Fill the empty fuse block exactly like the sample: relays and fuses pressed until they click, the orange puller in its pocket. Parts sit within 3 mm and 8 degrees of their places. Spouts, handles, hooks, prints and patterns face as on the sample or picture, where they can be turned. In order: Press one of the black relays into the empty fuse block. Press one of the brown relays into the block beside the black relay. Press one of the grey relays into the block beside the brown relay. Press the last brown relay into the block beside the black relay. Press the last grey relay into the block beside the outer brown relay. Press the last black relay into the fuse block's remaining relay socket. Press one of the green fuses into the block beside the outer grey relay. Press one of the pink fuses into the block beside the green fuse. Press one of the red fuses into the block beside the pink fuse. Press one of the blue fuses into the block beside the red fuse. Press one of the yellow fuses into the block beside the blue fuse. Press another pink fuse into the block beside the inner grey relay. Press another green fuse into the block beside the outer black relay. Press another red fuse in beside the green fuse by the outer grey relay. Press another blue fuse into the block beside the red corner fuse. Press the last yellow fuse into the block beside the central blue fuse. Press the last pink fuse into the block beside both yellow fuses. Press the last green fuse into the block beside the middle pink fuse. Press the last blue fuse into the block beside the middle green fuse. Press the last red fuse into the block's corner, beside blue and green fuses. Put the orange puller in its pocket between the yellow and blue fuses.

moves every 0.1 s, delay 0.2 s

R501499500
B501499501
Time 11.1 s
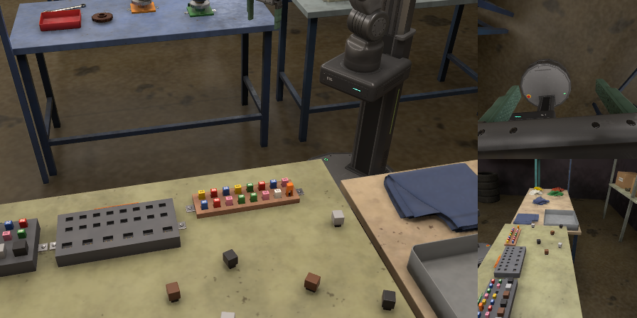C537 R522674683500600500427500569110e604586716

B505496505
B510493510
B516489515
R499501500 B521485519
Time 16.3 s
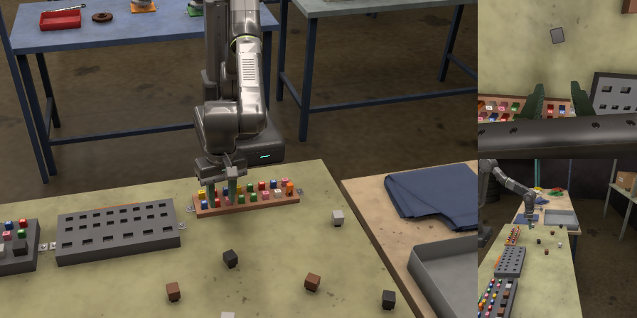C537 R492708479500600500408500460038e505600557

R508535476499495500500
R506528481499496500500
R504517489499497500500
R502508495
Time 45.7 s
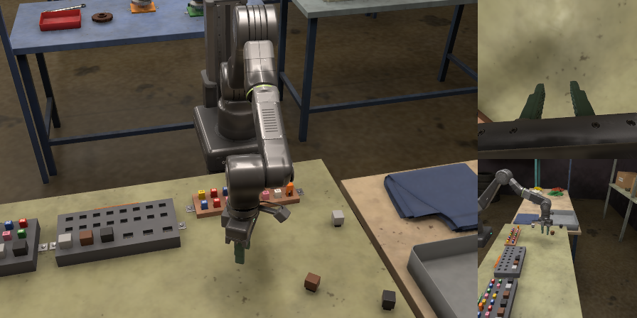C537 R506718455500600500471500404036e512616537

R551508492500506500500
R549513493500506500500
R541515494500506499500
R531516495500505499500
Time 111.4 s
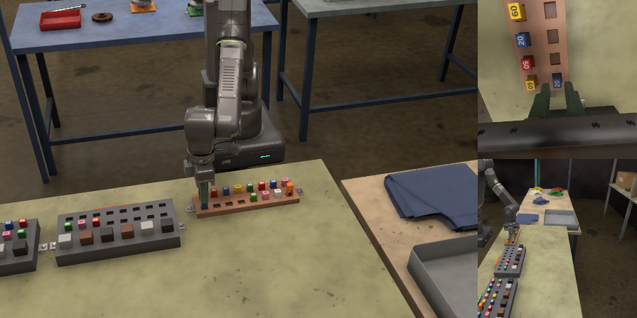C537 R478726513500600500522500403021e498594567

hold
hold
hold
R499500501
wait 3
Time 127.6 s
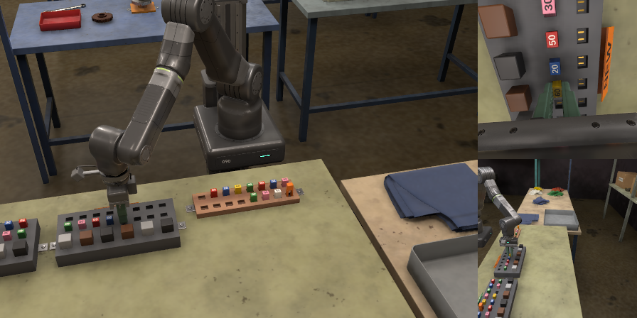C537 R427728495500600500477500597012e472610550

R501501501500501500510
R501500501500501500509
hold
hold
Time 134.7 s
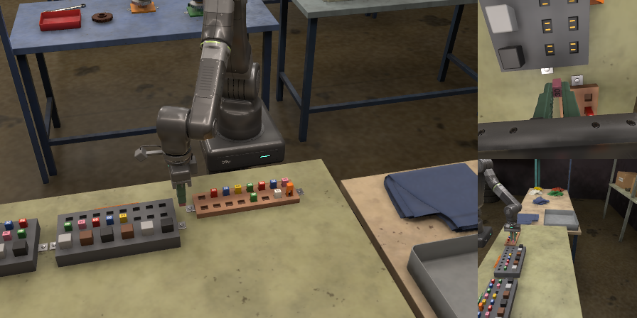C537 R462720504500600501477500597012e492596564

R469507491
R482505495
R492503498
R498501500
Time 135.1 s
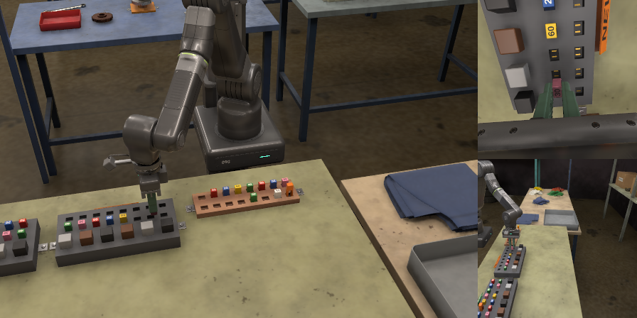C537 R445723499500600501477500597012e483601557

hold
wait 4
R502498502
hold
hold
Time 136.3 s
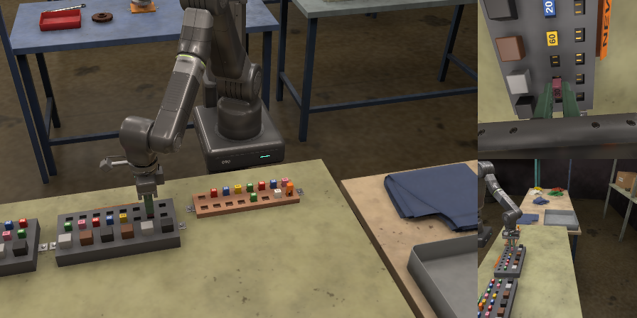C537 R444724499500600500477500597012e482602556

R501508501
R500510501
R501511501
R501513501
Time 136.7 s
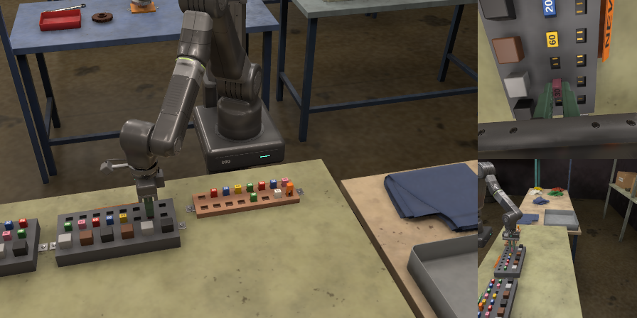C537 R444726499500600500477500597012e481604555

R501516501
R501514501
R501515501
hold
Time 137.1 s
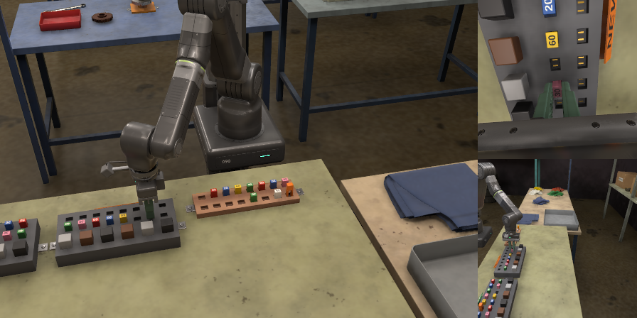C537 R444728499500600500477500597012e481604553

hold
R501510501
R501506501
R501503501
R501501501500500500510
R501500501500500500509
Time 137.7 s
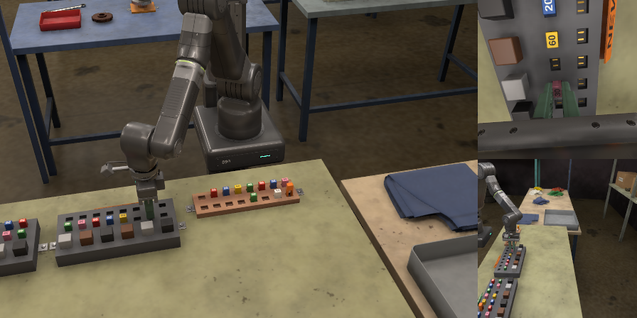C537 R444728499500600500477500597012e481604554

hold
hold
hold
hold
hold
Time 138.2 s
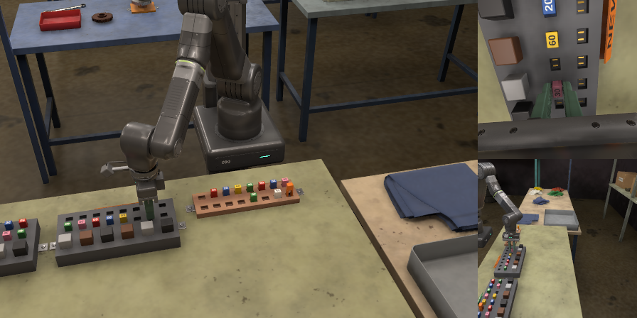C537 R444728499500600500477500597021e481604554

R501497502
R501495502
R502490501
R504486502
R512487505
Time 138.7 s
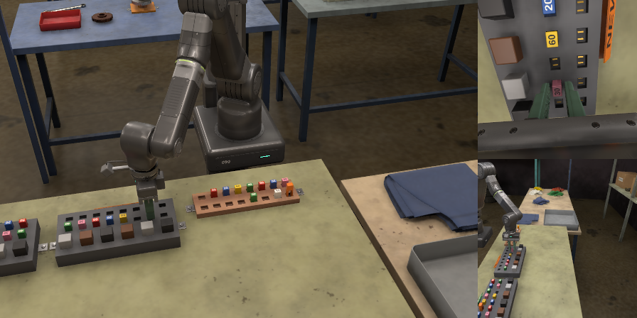C537 R444727499500600500477500597021e481604554

R521491508
R533495512
R543497515
R549499517
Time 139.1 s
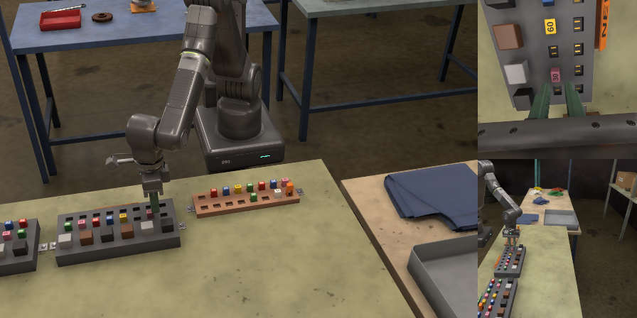C537 R449722500500600500477500597021e484600558

R551500518
R552499518
R553499518
R552500518
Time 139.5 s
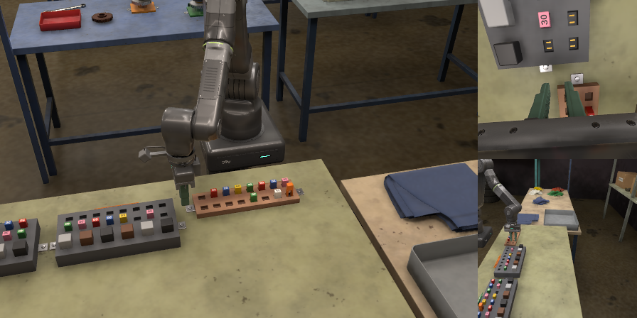C537 R469722507499600500477500597021e494595565

R552500518
R551502518
R549506517
R541509514
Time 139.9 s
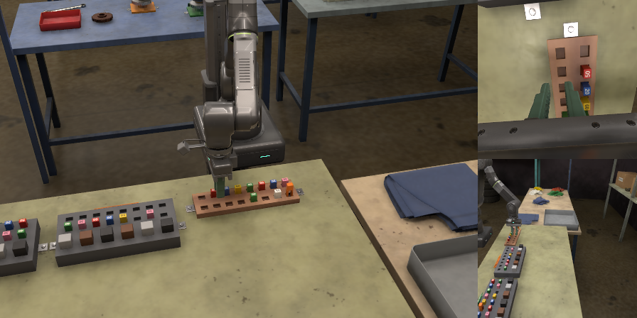C537 R491722514499600500477500597021e504592572

R532510511
R519508507
R509505504
R503502501
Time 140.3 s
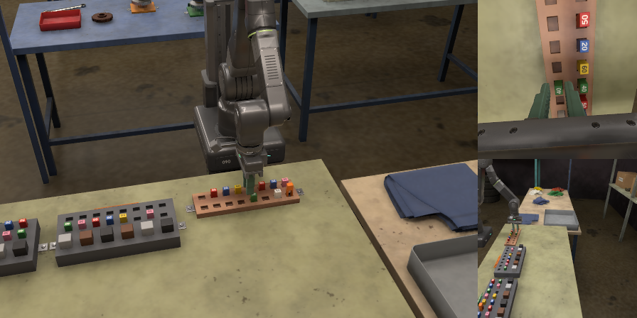C537 R509725521499600500477500597021e512591574

hold
hold
hold
hold
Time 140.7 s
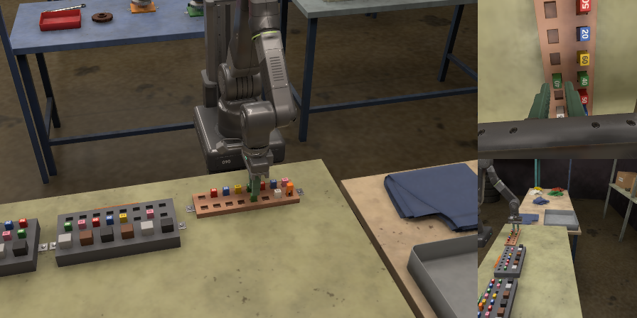C537 R512727521500600500477500597021e514592574

hold
R499500501
R498500500
R499500500
hold
R500500501
hold
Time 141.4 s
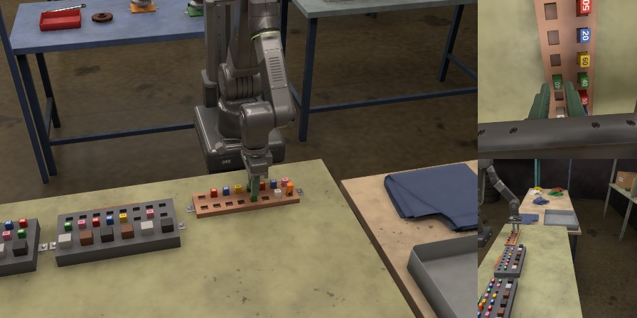C537 R511727521500600500477500597021e513592574

R500501501
R500502501
R500505501
R499509501
R500510501
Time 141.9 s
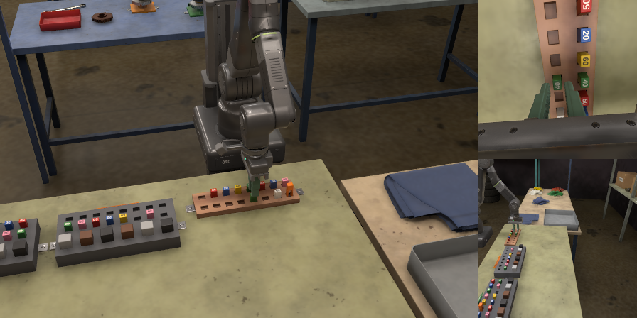C537 R511728521500600500477500597021e514592573

R500509501500500500479
R500507501
R500504501
R500501501
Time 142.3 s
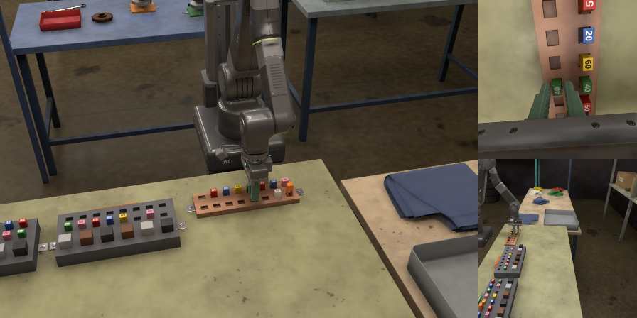C537 R511732521500600500477499597021e515594569

hold
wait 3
R499497501
R499493500
R499486500
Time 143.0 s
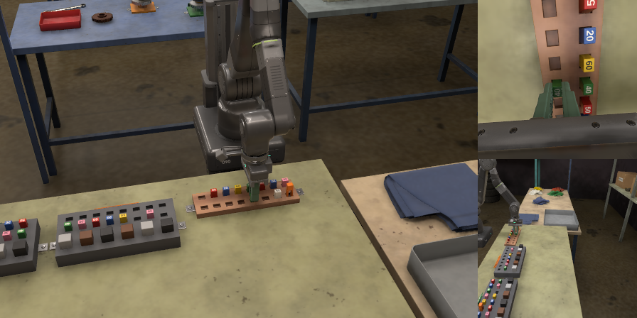C537 R511732521500600500477500597012e515594569

R497480500
R490479498
R481481494
R470488489
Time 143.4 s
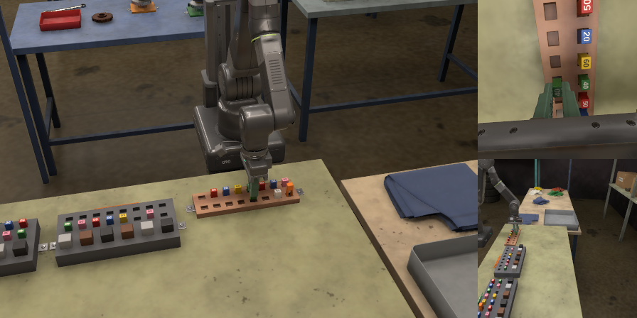C537 R511727521500600500477500597012e513592573

R460495487
R454499485
R452500484
R451500484
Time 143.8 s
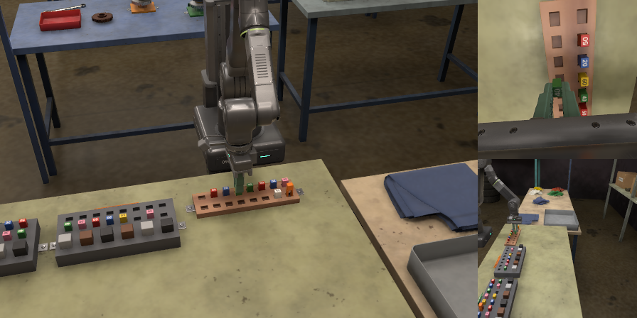C537 R499722517500600500477500597012e507591574

R451500484
R451499484
R452500484
R455500485
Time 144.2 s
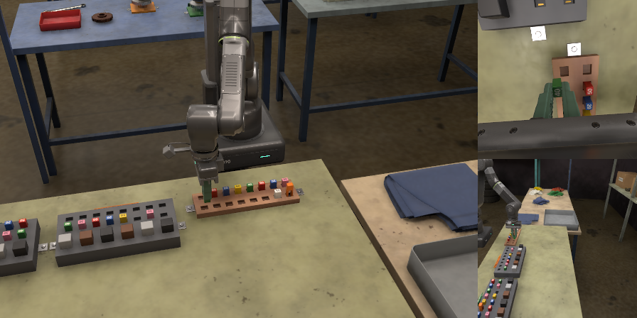C537 R478722510500600501477500597012e498594567

R460501487
R470503491
R480504494
R491503497
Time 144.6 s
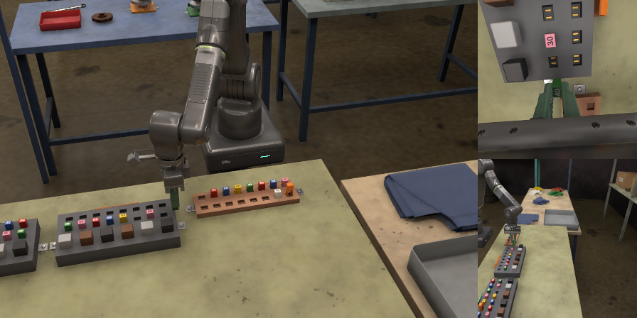C537 R458722503500600501477499597012e489598561

R498502500
hold
R501499501
hold
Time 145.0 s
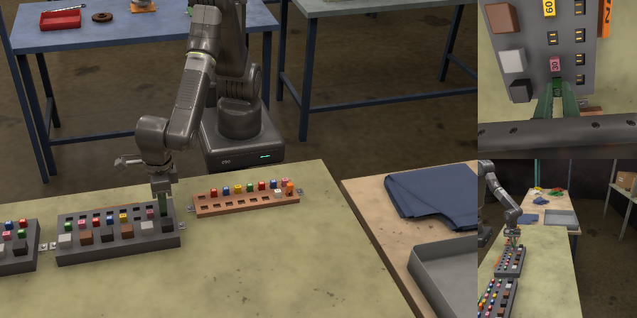C537 R452724501500600501477499597012e486600558

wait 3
R501499502
hold
hold
R501499501
hold
hold
R501500501
R501502500
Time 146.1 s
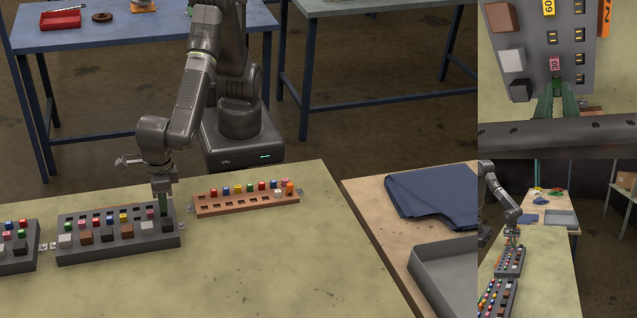C537 R453724501500600500477499597012e486600558

R500505500
R500508501
R501509502
R501511501
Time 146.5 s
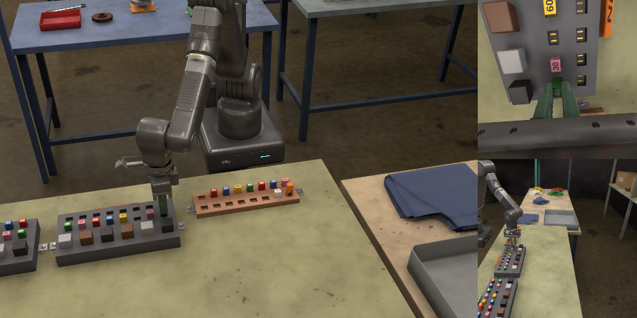C537 R453726501500600501477499597012e486601557

R501514501500501499500
R501516501
R501514501
R501515501500500500500
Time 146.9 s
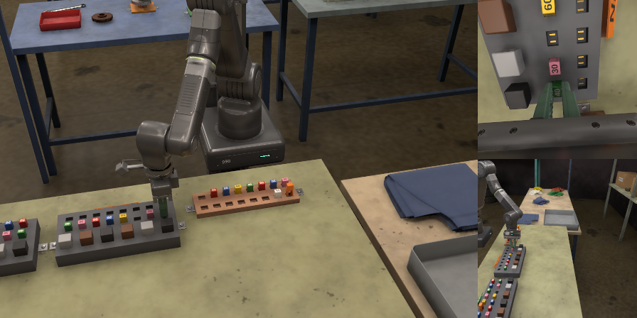C537 R453728501500600500478500598012e485602555

hold
hold
R501510501
R501506501
R501503501
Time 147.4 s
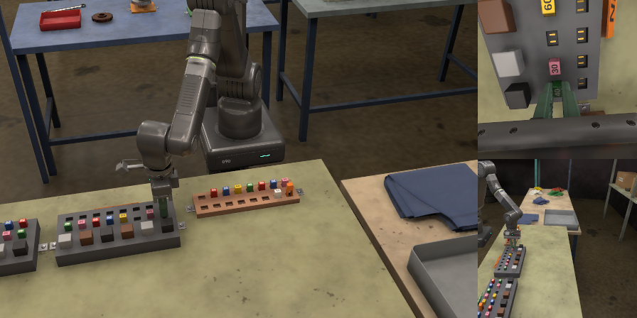C537 R453728501500600500478500598012e485602555

R501501501500500500510
R501500501500500500509
hold
hold
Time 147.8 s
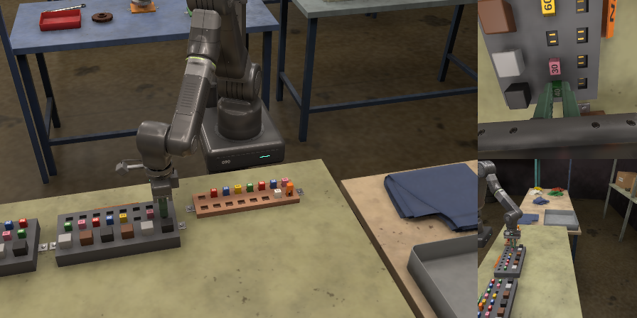C537 R453728501500600500478500598012e485602556

hold
hold
hold
R500497501
R501494501
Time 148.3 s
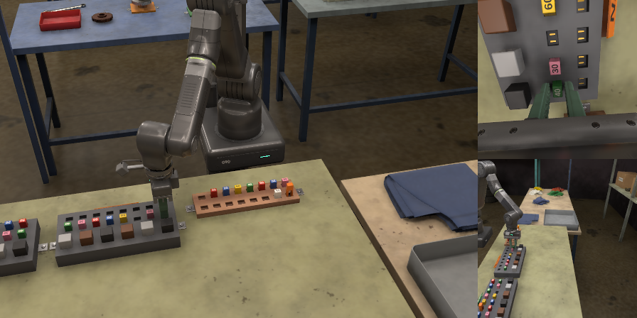C537 R453728501500600500478500598021e485602556

R501489501
R502486502
R506487506
R512491510
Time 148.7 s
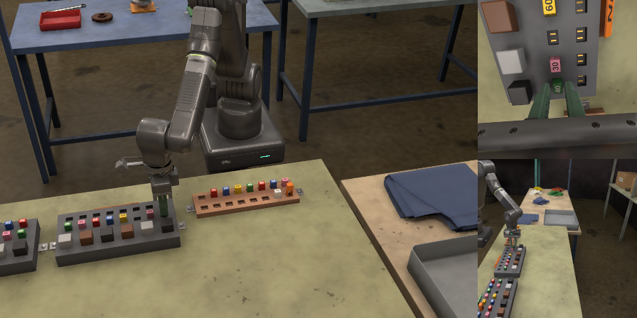C537 R453725501500600500478500598021e486601557

R520495517
R528498523
R535499529
R538500531
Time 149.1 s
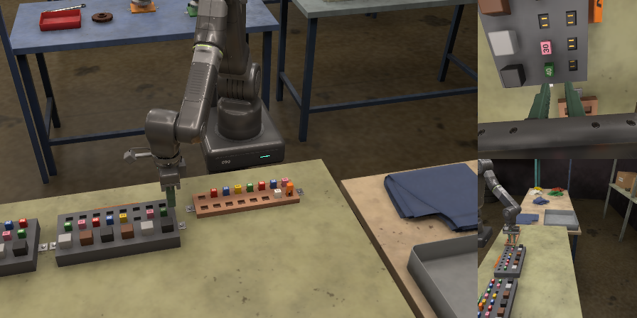C537 R459722506500600500478500598021e489597562

R539502531
R537506530
R531509526
R524510520
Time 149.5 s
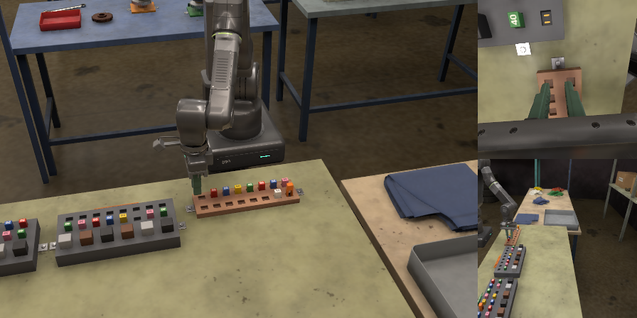C537 R475723519499600500478500598021e497592571

R515508512
R507505506
R502502503
hold
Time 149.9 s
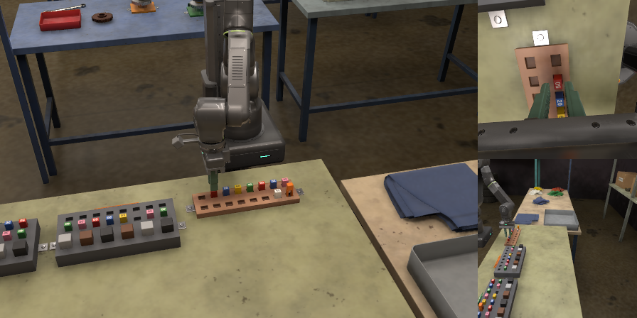C537 R484726526500600500478500598021e501591575

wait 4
R500500500
hold
R500500500
hold
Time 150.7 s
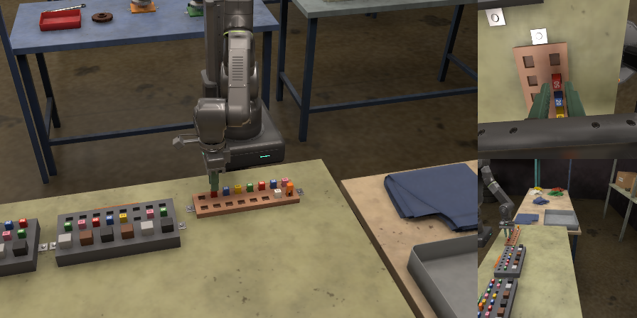C537 R484727526500600500478500598021e501591574

hold
R500501501
R500502501
R500506500
R500509500
R500510501
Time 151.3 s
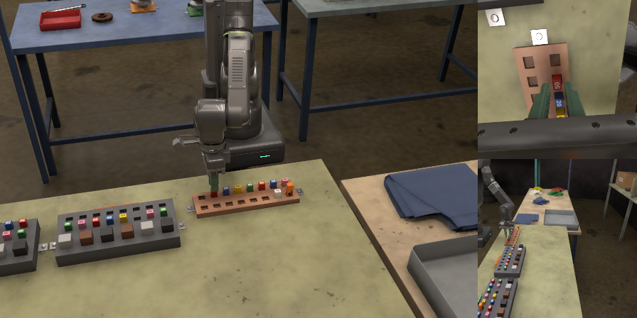C537 R484728526500600500478500598021e501592573

R500509501500500500479
R500507501
hold
R501501500
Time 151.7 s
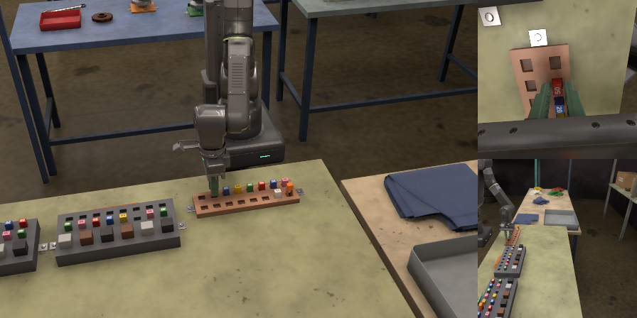C537 R484731526500600500478500598021e501593569

hold
hold
R500500501
hold
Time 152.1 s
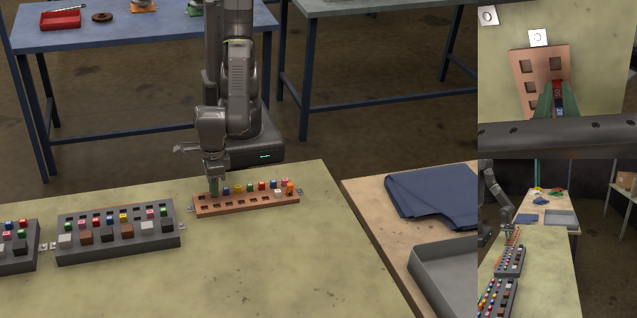C537 R484732526500600500478500598012e501593568

hold
R500498501
R500494501
R499485500
R497478500
R489475498
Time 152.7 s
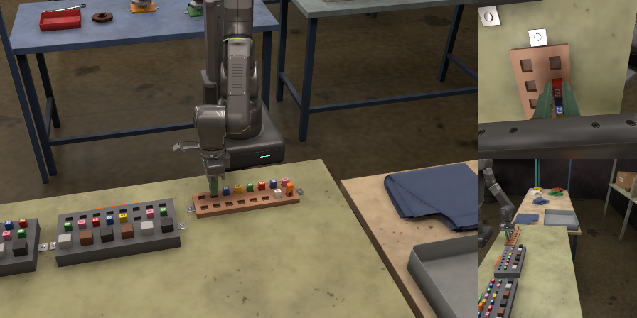C537 R484731526500600500478500598012e501593570

R480477494
R467485489
R457493487500500500500
R450498485
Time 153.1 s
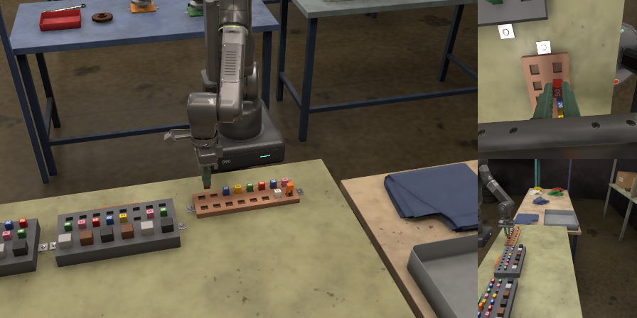C537 R478721524500600500478500598012e499590577

R448500484
R447500484
R447500484
R447500484
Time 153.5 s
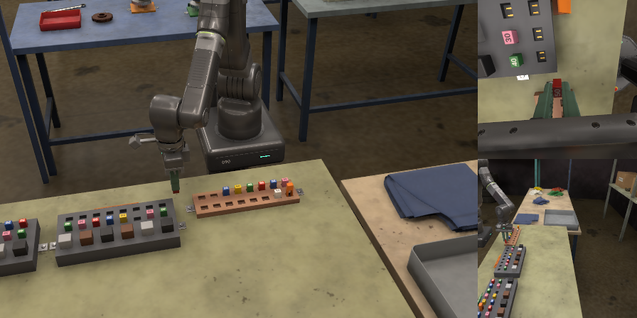C537 R456720517501600500478500597012e490593571

R448500484
R448499484
R448499484
R448499485
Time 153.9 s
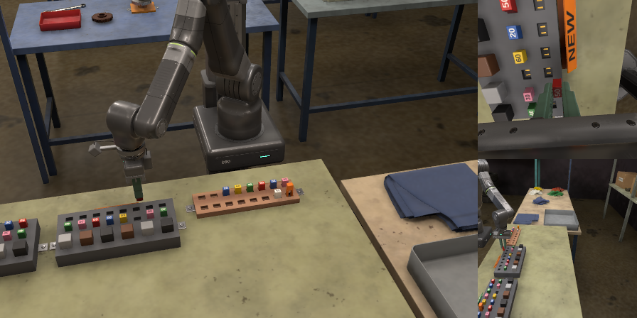C537 R433720509501600500478500597012e478599563

R448500485
R449501485
R452503485
R459505487
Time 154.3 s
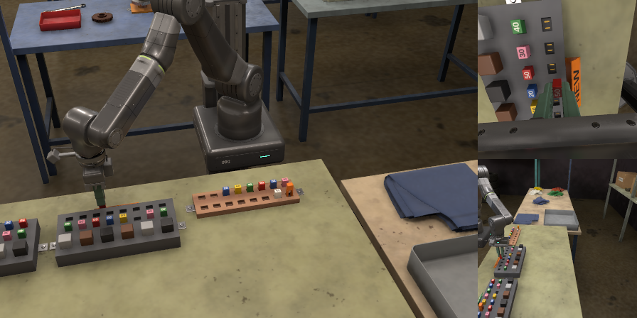C537 R410720502500600500478500597012e466607557

R468507491
R481506495
R492503498
R498500500
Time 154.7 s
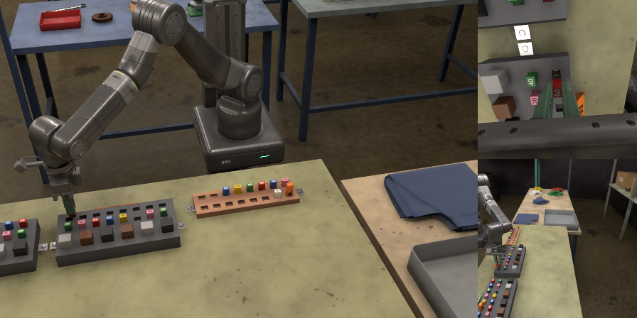C537 R393723497500600501478500598012e455618551

hold
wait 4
R502498501
hold
hold
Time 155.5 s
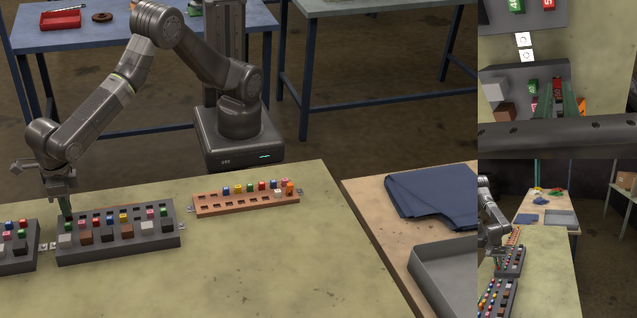C537 R392724497500600500478500598012e453619550

hold
R500500501
R500502501
R500505501
R501508501
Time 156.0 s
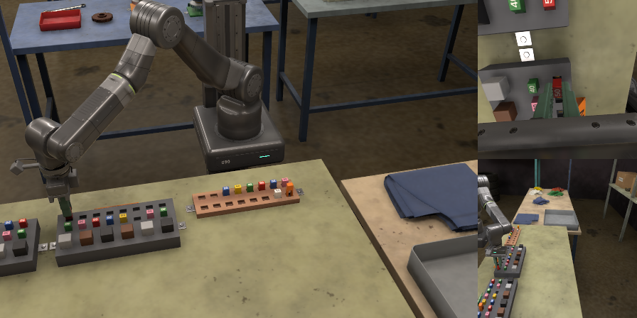C537 R392724497500600500478500597012e453619550

R501510501
R501512502
R501514501
R501517501
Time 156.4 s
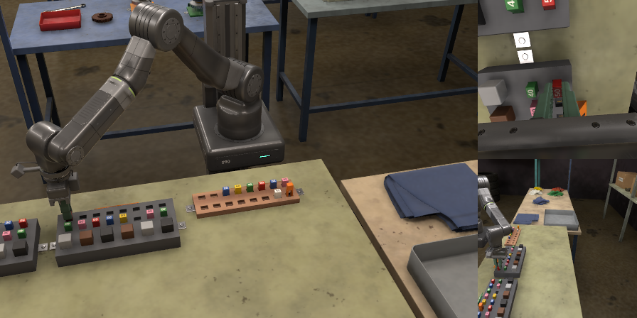C537 R392726497500600500478500597012e453620549

R501515501
R500500500500500500500
hold
hold
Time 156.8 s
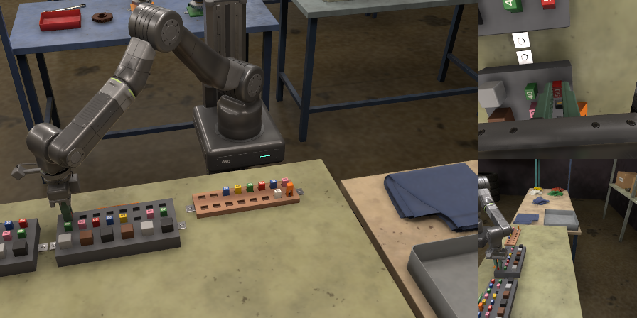C537 R392728497500600500478500597012e452621549

hold
hold
R500500500500500501510
R500500500500500501509
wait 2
